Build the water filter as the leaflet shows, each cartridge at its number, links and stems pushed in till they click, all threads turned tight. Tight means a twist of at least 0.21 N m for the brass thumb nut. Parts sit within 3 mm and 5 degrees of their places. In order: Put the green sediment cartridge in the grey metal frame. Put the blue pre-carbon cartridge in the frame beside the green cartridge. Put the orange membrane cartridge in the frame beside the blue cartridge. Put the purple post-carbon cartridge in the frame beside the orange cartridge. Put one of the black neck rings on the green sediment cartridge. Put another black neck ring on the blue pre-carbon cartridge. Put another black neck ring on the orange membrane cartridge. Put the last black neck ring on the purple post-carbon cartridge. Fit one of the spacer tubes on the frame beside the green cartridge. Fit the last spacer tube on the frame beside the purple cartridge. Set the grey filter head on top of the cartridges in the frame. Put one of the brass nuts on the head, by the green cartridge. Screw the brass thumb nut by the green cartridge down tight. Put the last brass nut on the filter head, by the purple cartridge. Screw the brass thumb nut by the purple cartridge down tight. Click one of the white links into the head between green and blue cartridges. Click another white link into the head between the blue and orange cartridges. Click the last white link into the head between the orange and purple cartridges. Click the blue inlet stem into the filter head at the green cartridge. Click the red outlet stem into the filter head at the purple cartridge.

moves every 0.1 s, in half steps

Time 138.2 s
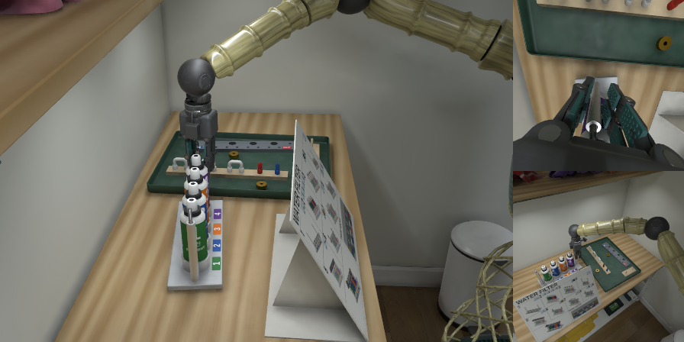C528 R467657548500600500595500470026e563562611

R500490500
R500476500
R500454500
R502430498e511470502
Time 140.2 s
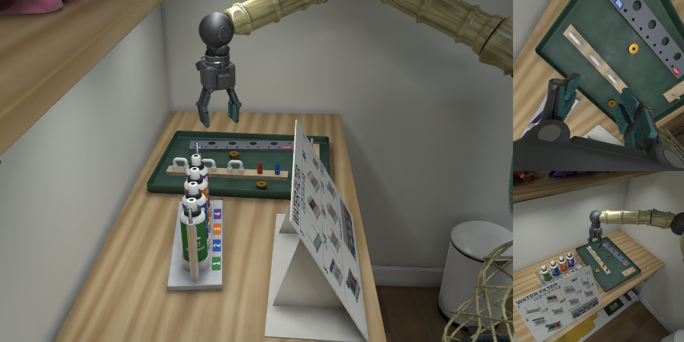C528 R478639584500600500590500543069e580557640

R515524554500462500500e521522541
R515524554502464500500e520524539
R515526554502464498500e520526539
R515526554500462500500
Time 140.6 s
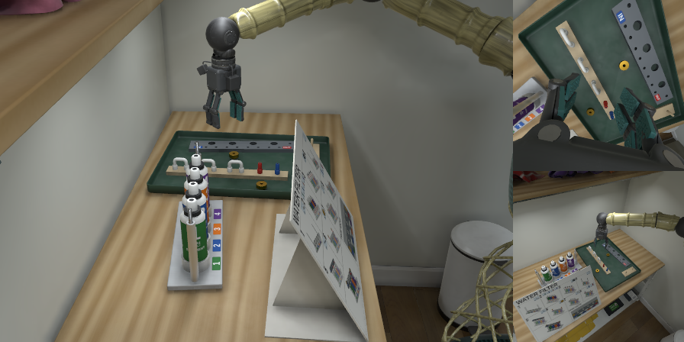C528 R481645596500600500574500567069e585562649

R517526554500462500500
R518526556500464500500
R515524554500464500500
R515524552502462500500e523522532
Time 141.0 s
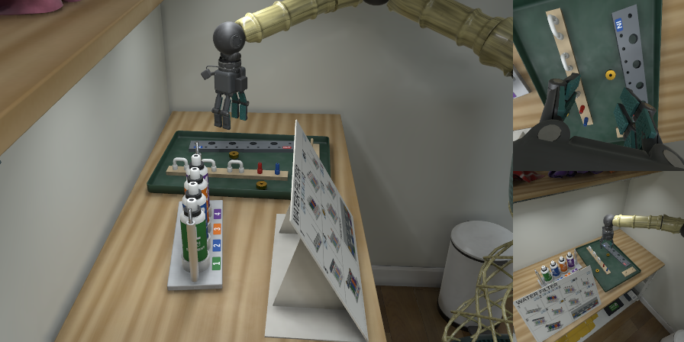C528 R484651608500600499553500585069e590566657

R515524554502462500500e523524532
R515526554500464500500e523522530
R517528552500464500500e523524530
R516530550500464500500
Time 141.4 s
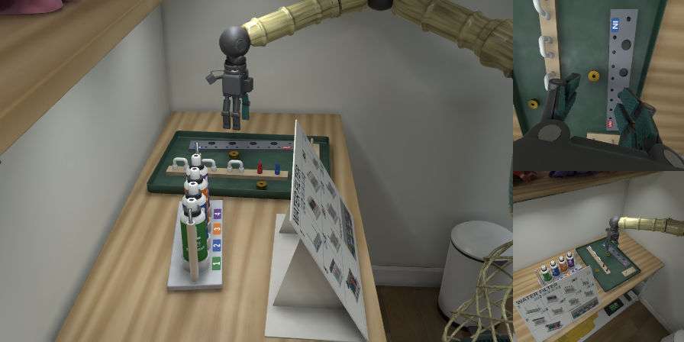C528 R488656620500600500527500596069e595571664

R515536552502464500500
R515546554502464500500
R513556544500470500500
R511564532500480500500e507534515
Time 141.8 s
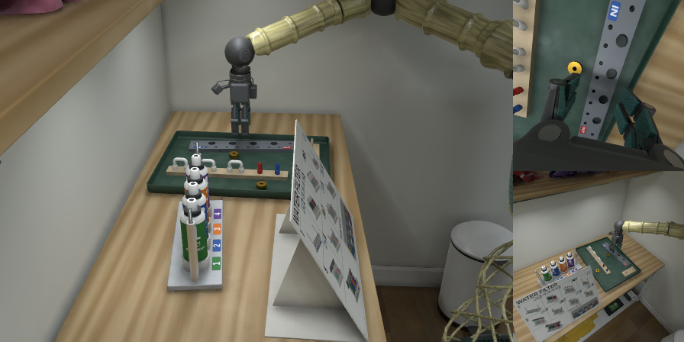C528 R490666629501600500505500600069e599576669

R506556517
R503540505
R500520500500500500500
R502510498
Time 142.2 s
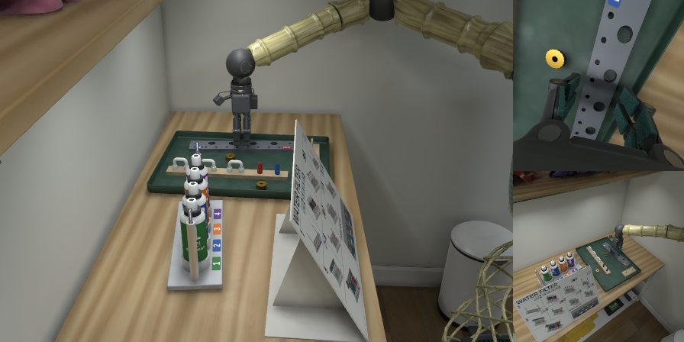C528 R491675632501600500501500600069e599580669

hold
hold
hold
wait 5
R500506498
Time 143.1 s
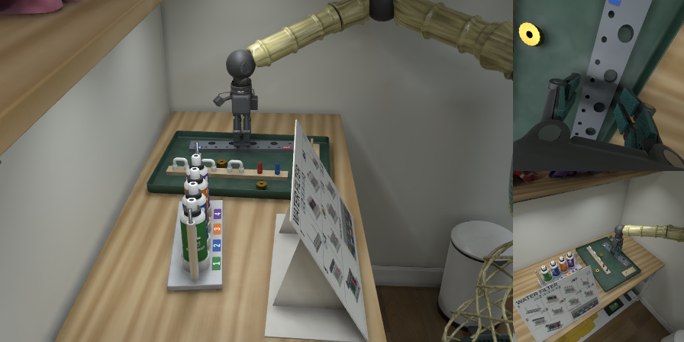C528 R491676632501600500501500600069e599580669

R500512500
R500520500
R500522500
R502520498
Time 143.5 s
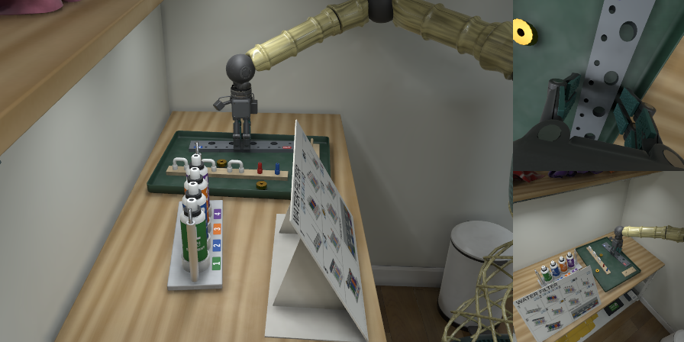C528 R491680632501600500501500600069e598582669

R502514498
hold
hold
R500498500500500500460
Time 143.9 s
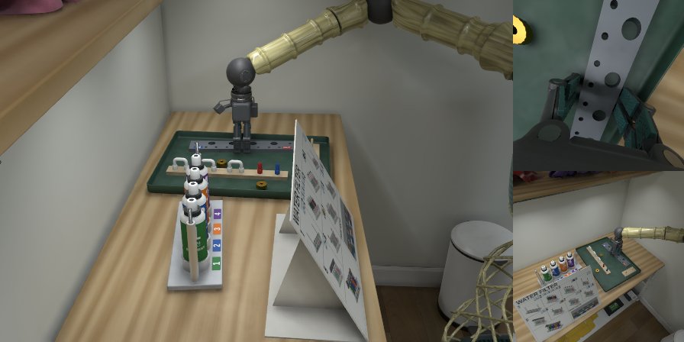C528 R491682632501600500501500600069e597582669

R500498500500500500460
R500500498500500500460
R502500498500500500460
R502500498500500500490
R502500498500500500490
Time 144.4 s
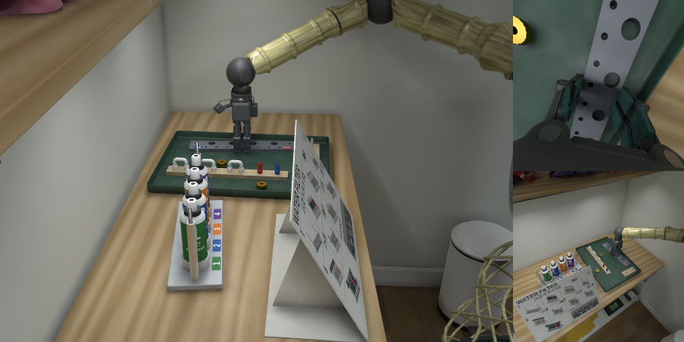C528 R491682632501600500501500600058e597582669

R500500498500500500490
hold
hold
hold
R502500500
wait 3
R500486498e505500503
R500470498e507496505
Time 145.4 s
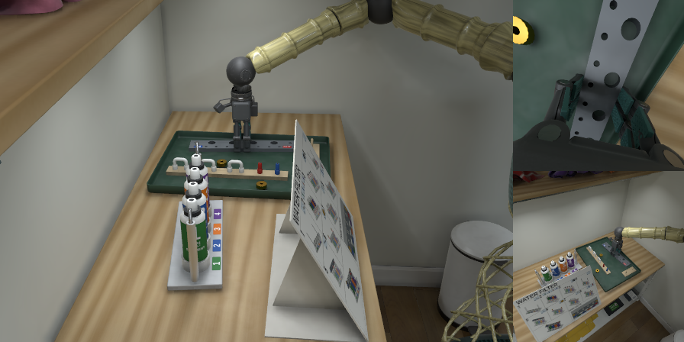C528 R491680632501600499501501600058e598582669

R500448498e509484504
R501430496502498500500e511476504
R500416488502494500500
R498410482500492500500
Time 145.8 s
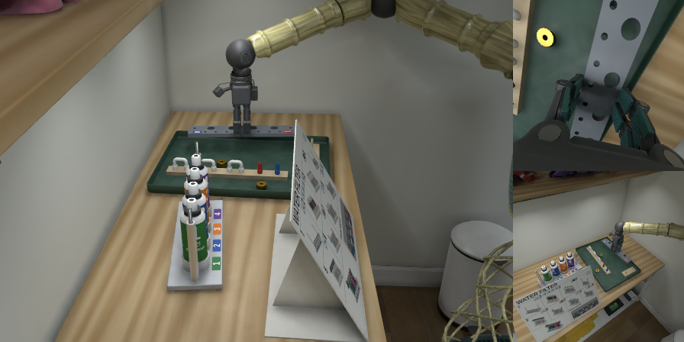C528 R491665630501600500498500600058e600578670

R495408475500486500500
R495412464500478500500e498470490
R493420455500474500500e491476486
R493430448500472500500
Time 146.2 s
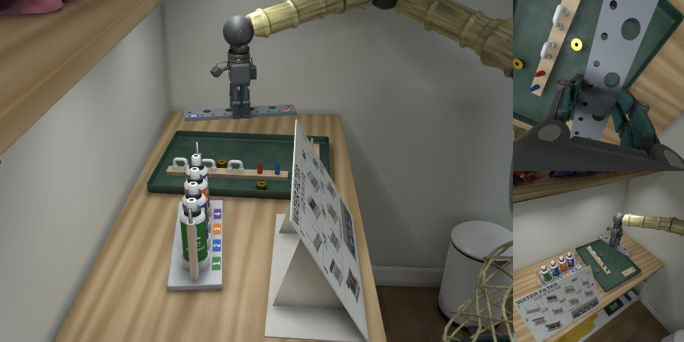C528 R489648623501600500482500598058e600571668

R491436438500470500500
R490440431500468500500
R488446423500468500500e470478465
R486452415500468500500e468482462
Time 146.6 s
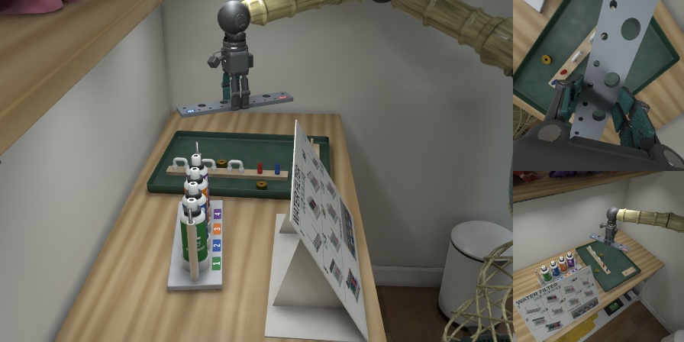C528 R487636607501600500459500591058e595565661

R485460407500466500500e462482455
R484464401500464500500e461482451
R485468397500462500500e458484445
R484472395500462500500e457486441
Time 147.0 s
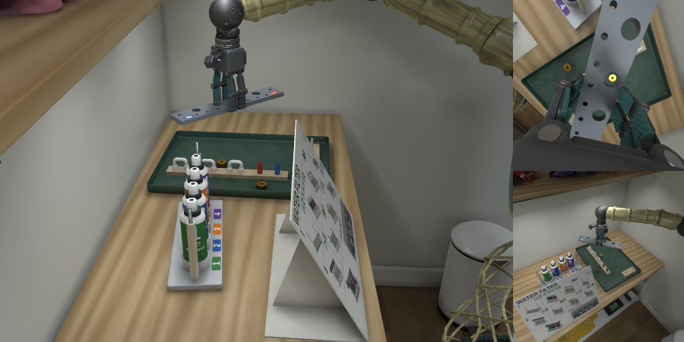C528 R484629586501600500435500576058e586561651

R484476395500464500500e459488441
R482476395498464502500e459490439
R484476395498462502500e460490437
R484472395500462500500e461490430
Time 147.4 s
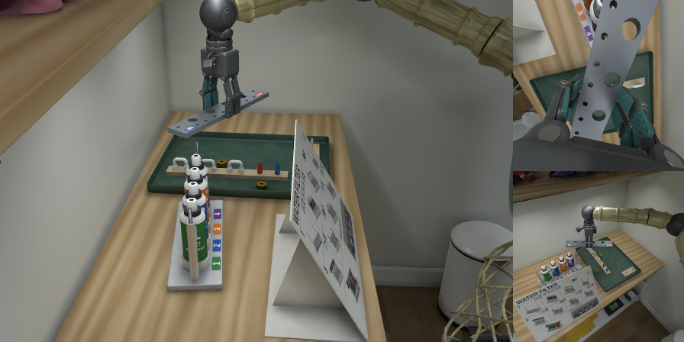C528 R480624564500600500416500555058e577559637

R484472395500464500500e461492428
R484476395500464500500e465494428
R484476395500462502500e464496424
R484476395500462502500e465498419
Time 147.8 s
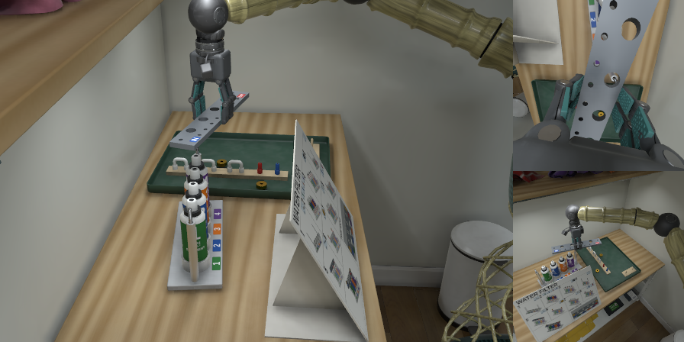C528 R477619544501600500406500533058e569558621

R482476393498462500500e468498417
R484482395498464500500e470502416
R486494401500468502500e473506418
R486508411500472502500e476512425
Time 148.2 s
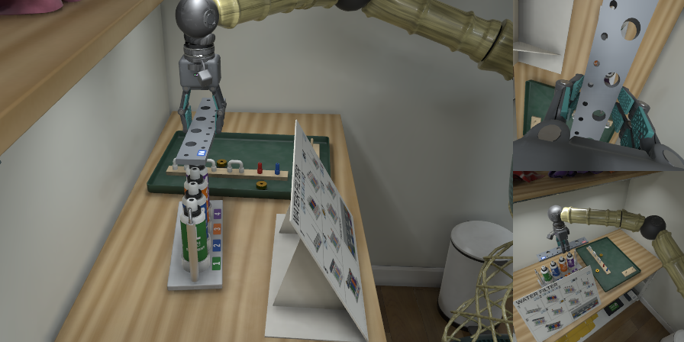C528 R473616519501600500400501504058e562558602

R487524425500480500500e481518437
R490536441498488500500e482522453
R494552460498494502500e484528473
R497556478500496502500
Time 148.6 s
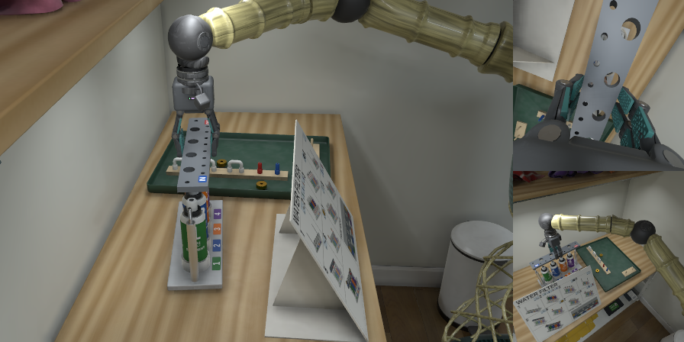C528 R470624509501600500400500496058e558563591

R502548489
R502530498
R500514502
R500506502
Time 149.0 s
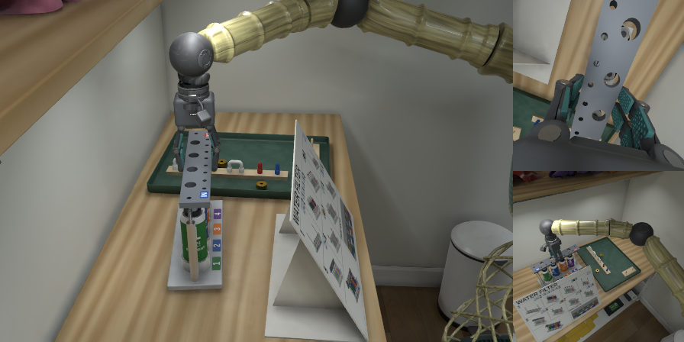C528 R470632507500600500400500495058e557566590

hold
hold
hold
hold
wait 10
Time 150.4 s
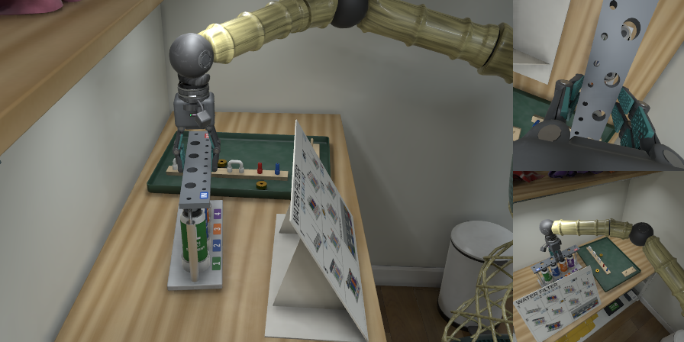C528 R470632508500600500400500495058e557566591

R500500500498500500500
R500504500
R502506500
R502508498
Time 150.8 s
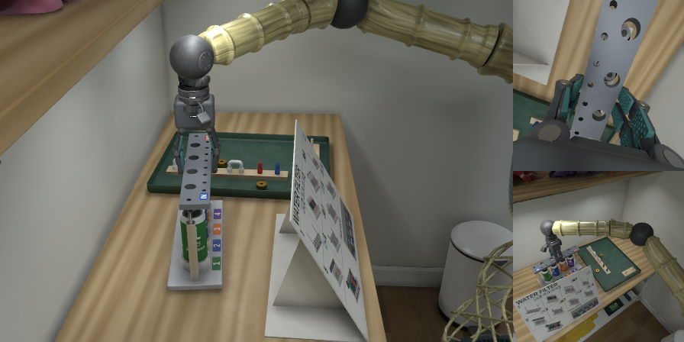C528 R470633508500600499400500495058e557567591

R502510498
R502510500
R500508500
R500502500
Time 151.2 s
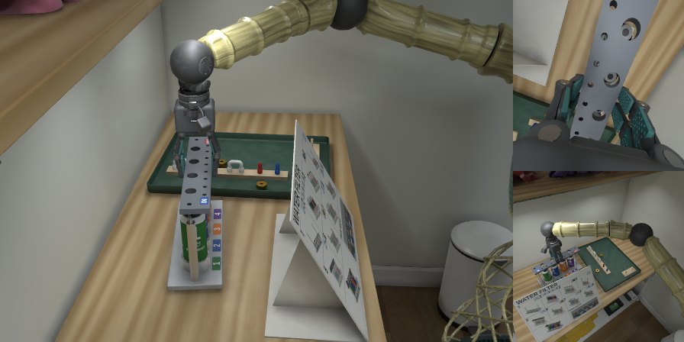C528 R470635507500600499400500495058e557567591

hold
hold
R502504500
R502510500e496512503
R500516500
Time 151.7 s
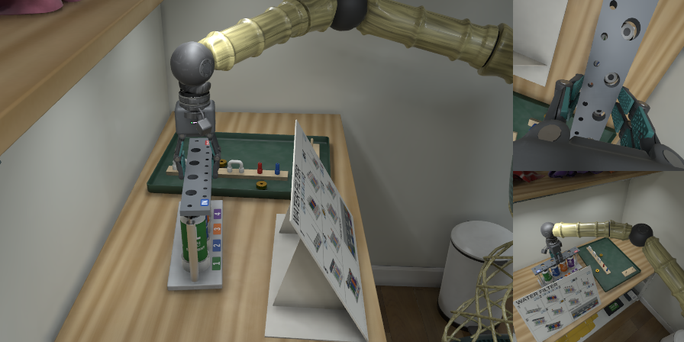C528 R471637507500600499400500495058e556569591

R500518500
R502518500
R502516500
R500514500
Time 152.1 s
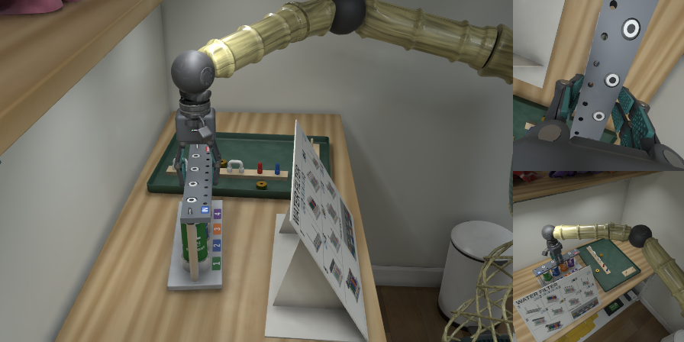C528 R471641507500600499400500495058e556571592

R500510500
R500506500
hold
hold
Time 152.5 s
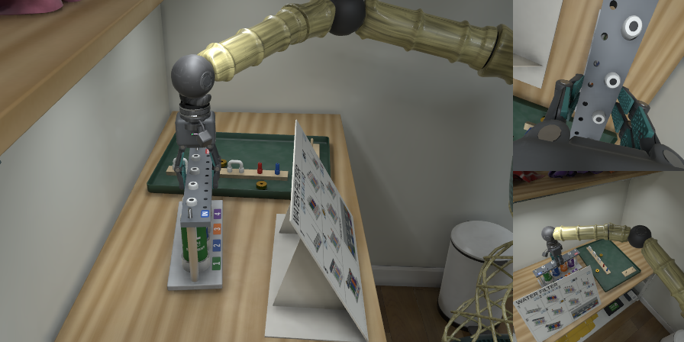C528 R471643507500600500400500495058e556571591

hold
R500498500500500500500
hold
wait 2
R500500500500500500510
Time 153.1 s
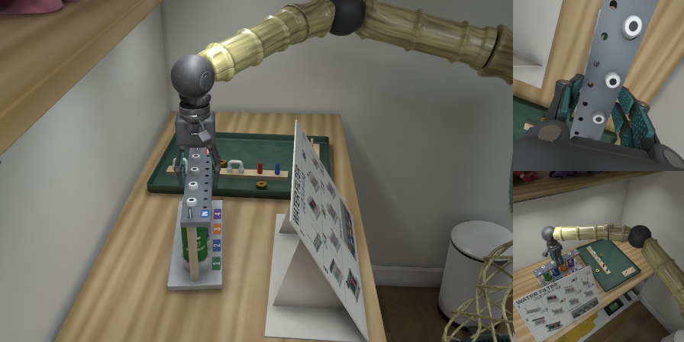C528 R470643507500600500400500495058e556571591

hold
hold
hold
R502498500
R502488500498500500500
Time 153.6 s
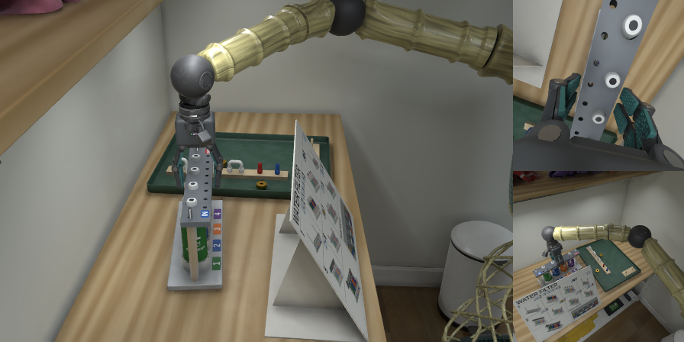C528 R470643507500600500400500495068e556571591

R502476500
R503456504
R506438509500500500480e511472512
R513436522e514472528
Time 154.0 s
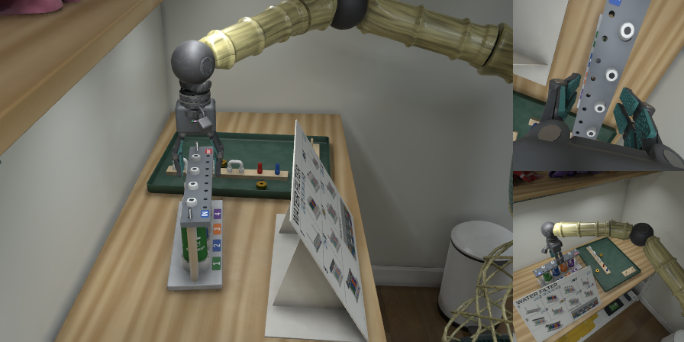C528 R471634508500600499400500495068e557566592

R522452536
R529470553
R536484564
R543500577e528494588
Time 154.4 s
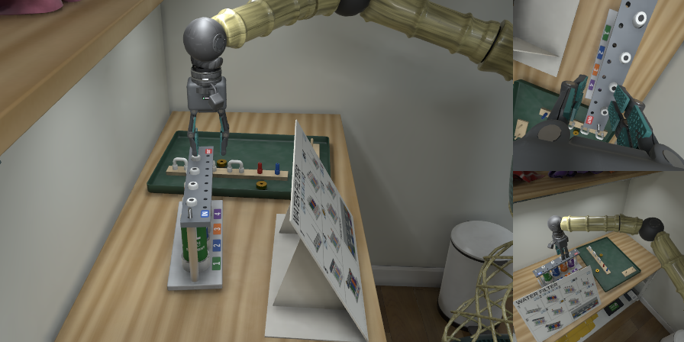C528 R477627519499600499400499495048e562561605

R549516588e532504597
R552530593e537508601
R554534595e541510600
R554540591e542514593
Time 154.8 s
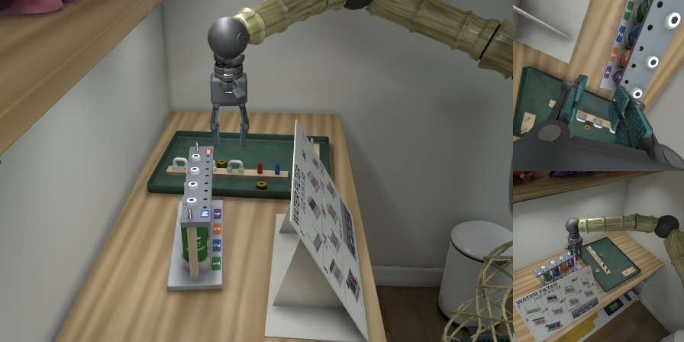C528 R488632538499600499400499495048e570562626

R551546589e543518587
R548554584e541524579
R542558577e539526570
R539568570502500498500e533530559
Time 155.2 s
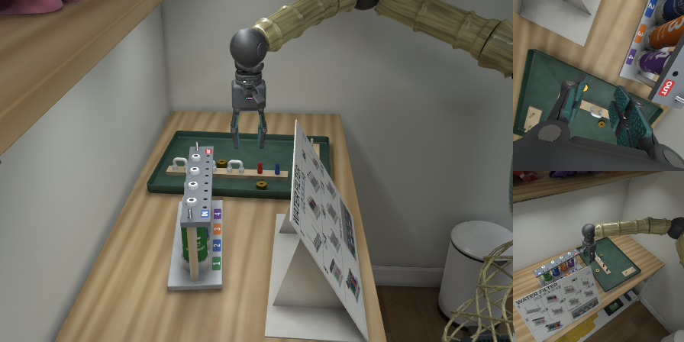C528 R498643557500600499400500495048e579567644

R532572557e526532548
R525576544e517534535
R519582535e514536530
R513580522e503536516
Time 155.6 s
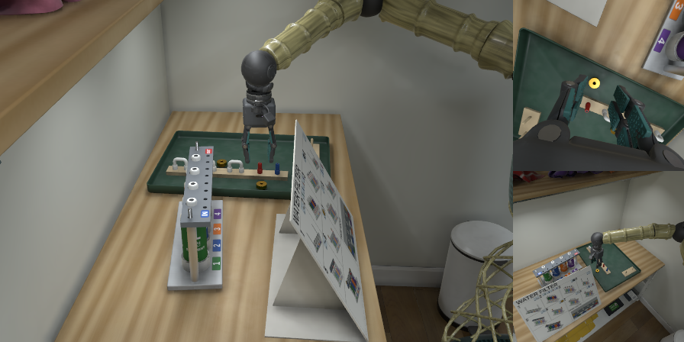C528 R504659567500600500400500495048e584574653

R509578514e497534507
R505558505
R502536500
R502518498
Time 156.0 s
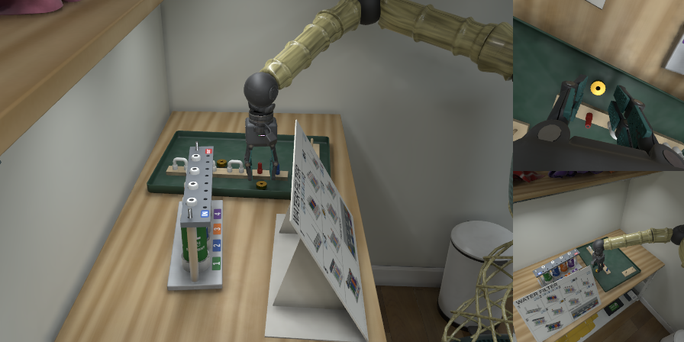C528 R505673569501600500400501495048e583579653

R502510498
R500504500
hold
hold
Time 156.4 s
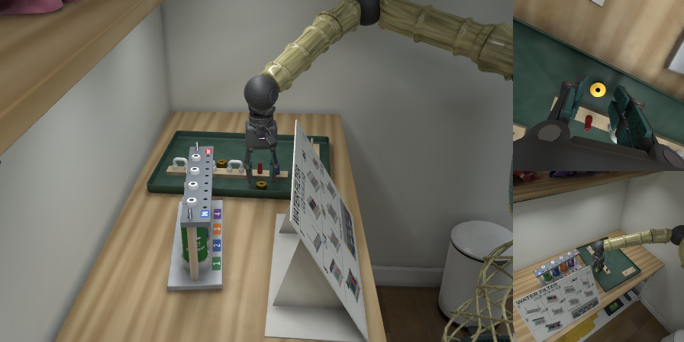C528 R505674569500600500400500495048e583580653

hold
R502506498
R502514498498500500500
R500522500
R500524500498500502500
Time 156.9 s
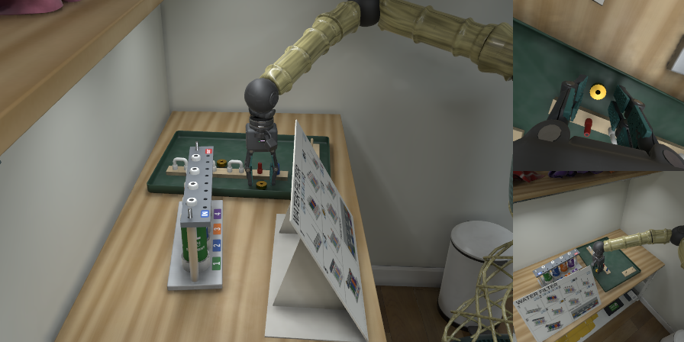C528 R505677569500600499400500495048e582581653

R500522498e498516502
R502516498
R502508500
hold
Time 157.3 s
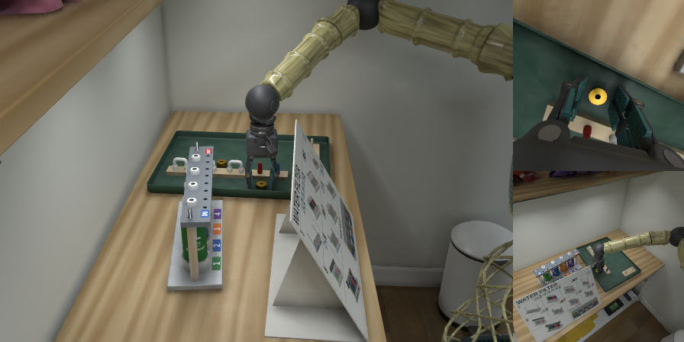C528 R506681569499600498400499495048e582583654

hold
R500498498500500500460
R500500498500500500460
R500500500500500500460
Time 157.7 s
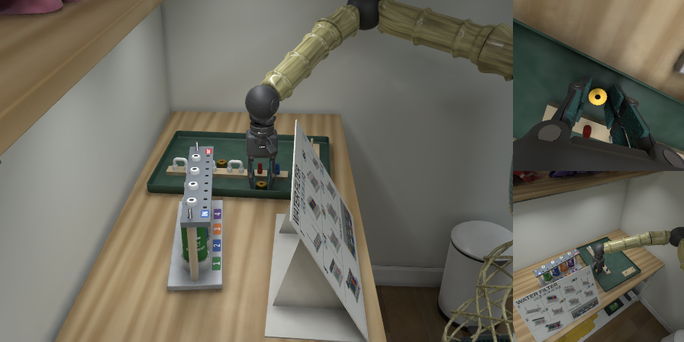C528 R505681569499600498400499495027e582583654

R500500500500500500466
hold
hold
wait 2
R502484498
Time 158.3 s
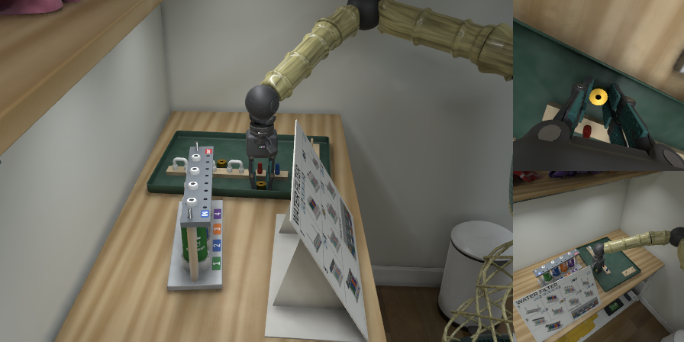C528 R505680569499600498400499495027e582583654

R502468498
R499442494e504478499
R497424486e503468495
R493418475e498468488
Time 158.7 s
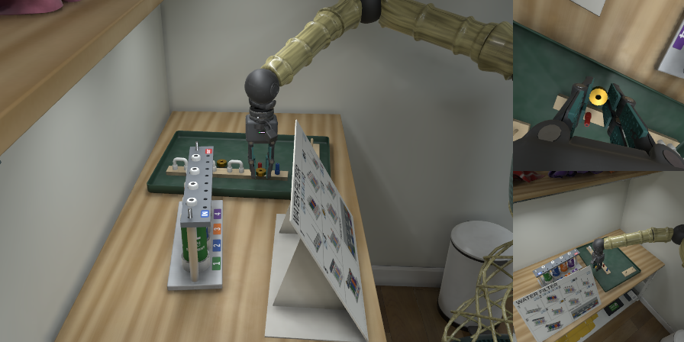C528 R505667567499600498400499495027e583578654

R488420462e489466476
R484424450e480464463
R481430439e475468456
R477434427e466472444
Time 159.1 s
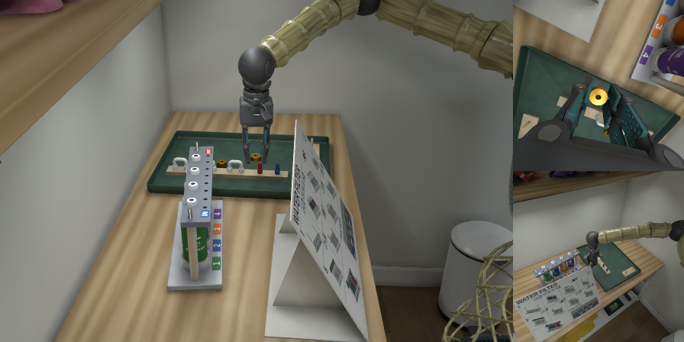C528 R501652556499600498400499495027e580571647

R474442415502500500500e462472432
R471450408e457474421
R467456401e456478415
R467462399500500500500e457484411
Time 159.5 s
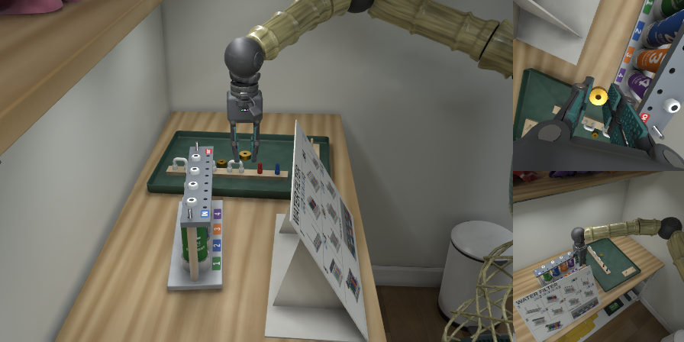C528 R494641536500600499400500495027e571565630

R468468396e461488410
R468472396e462492406
R466472397e466492403
R466470395e469494398
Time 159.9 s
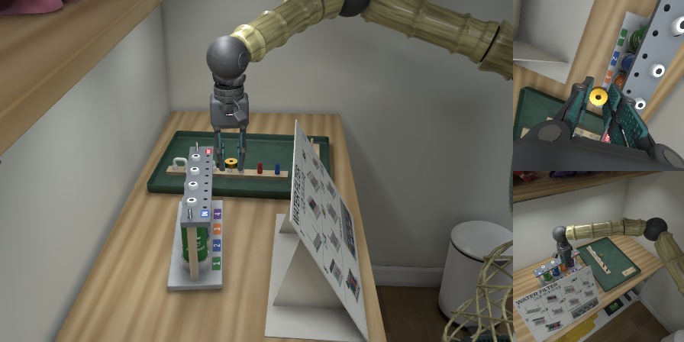C528 R487635513501600500400501495027e562563609

R468472394e473498397
R468472396e476498393
R466472397500500500500e481500388
R466472395e486504384
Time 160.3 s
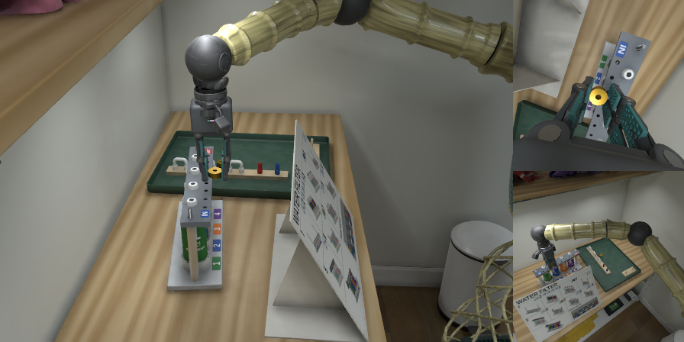C528 R480629491502600500400502495027e557563586

R468474396e490508382
R467476399e497508378
R470482404e502514381
R476500425e503522405
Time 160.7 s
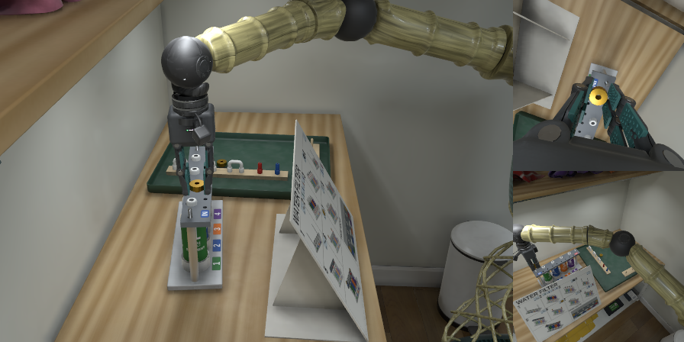C528 R473624469502600499400502495027e556566559

R484522450e502526438
R489530478
R495526495
R500516502
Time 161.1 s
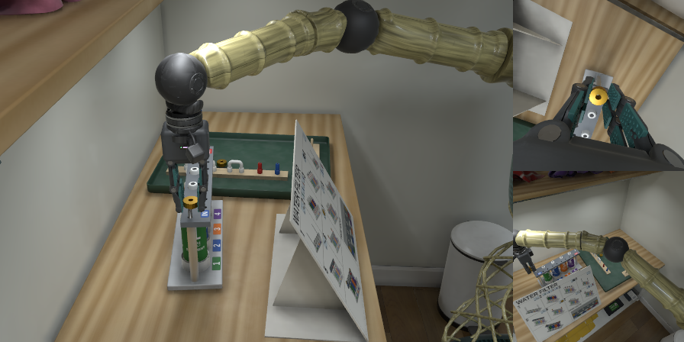C528 R471630465501600499400501495027e556570550

R502508502
hold
R500502500
hold
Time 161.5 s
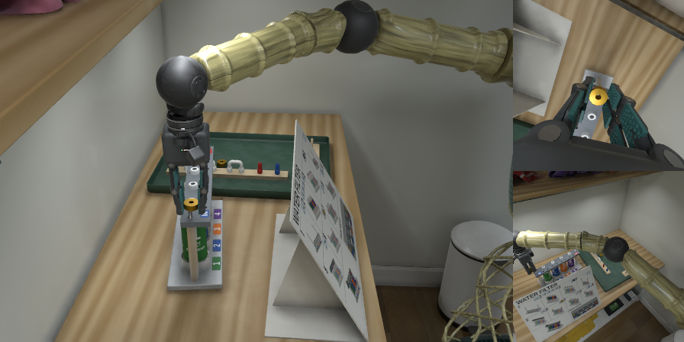C528 R471631465501600499400501495027e556571551

hold
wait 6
R499500504
R498500509
R496500511
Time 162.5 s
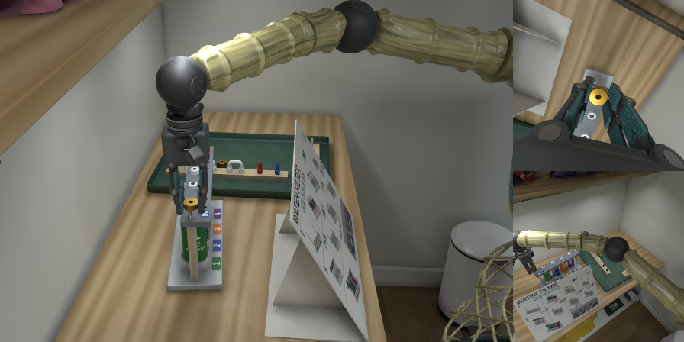C528 R471631466501600500400501495027e556571551

R496500511
R496500511502500502500
R496500511
R496500511
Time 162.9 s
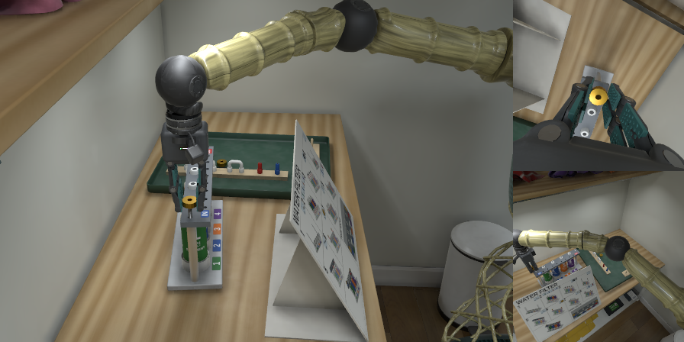C528 R470631468500600500400500495027e555570553

R496500511
R497504507
R500508500
R502508498
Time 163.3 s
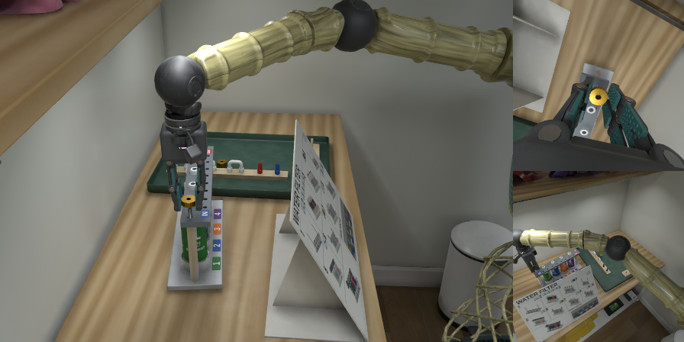C528 R470632470500600500400500495027e555571554

R502506500
R500504500
R500504500
R500504500
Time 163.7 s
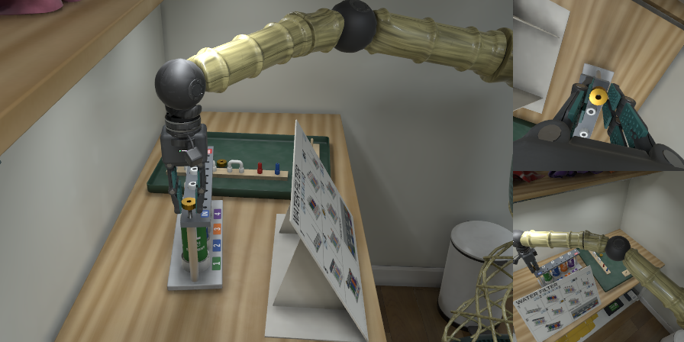C528 R470633470500600500400500495027e555571554

R500506500
R500506500
R500510500
R500512500e497512505
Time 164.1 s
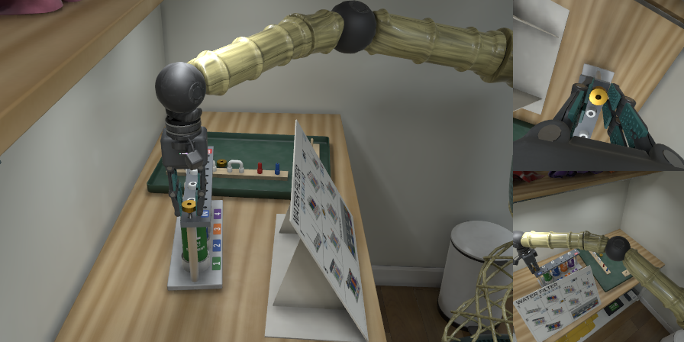C528 R470635470500600500400500495027e555572554

R500510500
R500510500
R502510500
R500508500
